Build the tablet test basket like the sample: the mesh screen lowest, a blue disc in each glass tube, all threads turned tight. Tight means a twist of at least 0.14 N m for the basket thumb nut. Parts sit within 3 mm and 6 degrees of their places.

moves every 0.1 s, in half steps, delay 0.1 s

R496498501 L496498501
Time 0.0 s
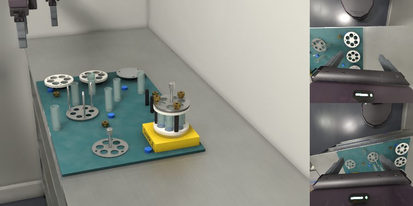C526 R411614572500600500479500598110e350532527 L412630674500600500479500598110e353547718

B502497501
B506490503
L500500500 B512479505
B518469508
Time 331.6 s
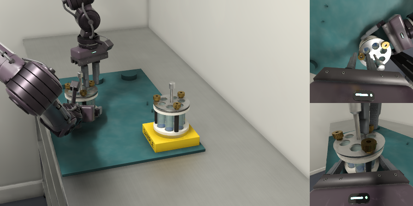C526 R443682603506535594600500493103e437609481 L450664609500600500434500425027e409559661

L498500501500396500500
L498500501502394499500e503524509
L496498501502394499500
L496498501500396500500
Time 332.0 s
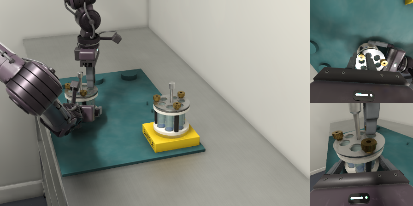C526 R443682603506535594600500493103e437609481 L451664609500600500508500400027e410565664

L496500501499396498500e501508502
L498500501500394500500e501500497
L497498499500396500500e500492496
L497498499500396500500
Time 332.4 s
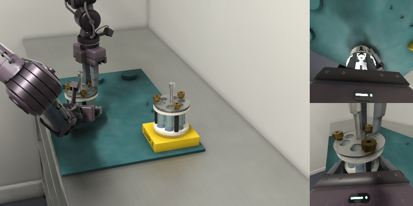C526 R443682603506535594600500493103e437609481 L450664609500600500583500444027e410567665

L498498501500396500500e503506497
L496500501500394500500e501500497
L496498501500394500500e500494496
L496498501500394500500e501500497
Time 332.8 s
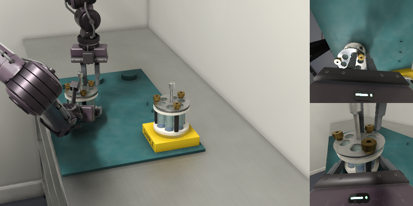C526 R443682603506535594600500493103e437609481 L450664609500600500598500520027e410567665

L498498501500394500500e502506499
L498500501500394500500e502504499
L496500501500396500500e501500497
L496498501500396500500e501498497
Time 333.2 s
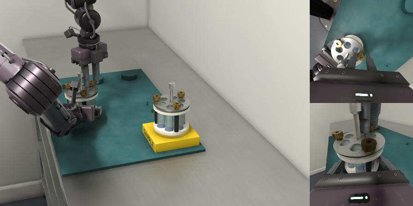C526 R443682603506535594600500493103e437609481 L451664609500600500562500579027e410568665

L496498501500394500500
L498496501500402500500e502520506
L498484501500440500500
L498464501500480500500e496480500
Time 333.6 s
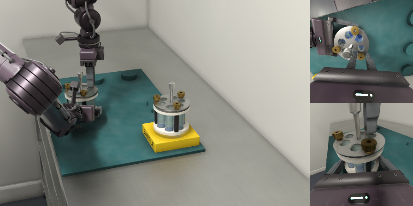C526 R443682603506535594600500493103e437608481 L450663609500600500493500600027e410570666

L496436501e486444497
L491418499e481434494
L464434490e478444499
L435466481500500500500e481462505
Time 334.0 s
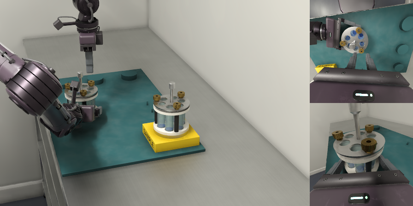C526 R443682603506534594600500493103e437609481 L449649609500600500490500599027e407560665

L434494482e490488508
L443508483e504532518
L449514483e520590525
L464530490e521604522
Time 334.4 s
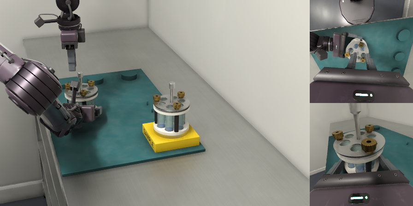C526 R443682603506535594600500493103e437609481 L436648604500600500490500599027e405558668

L482546498e514570508
L494542500e508532497
L496526500e504510494
L496512500
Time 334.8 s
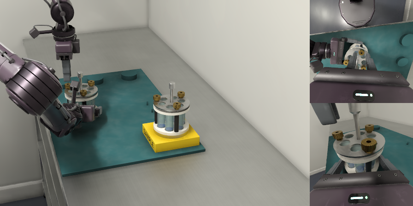C526 R443682603506535594600500493103e437609481 L433657603500600500490500599027e408574670

hold
hold
L499510503
L499520503e502500495
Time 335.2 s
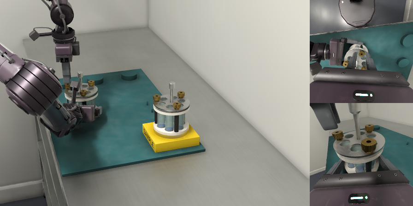C526 R443682603506535594600500493103e437609481 L433658603500600500490500599027e408574670

L496524501e502496495
L496520501e501498497
L496514500
L498508501
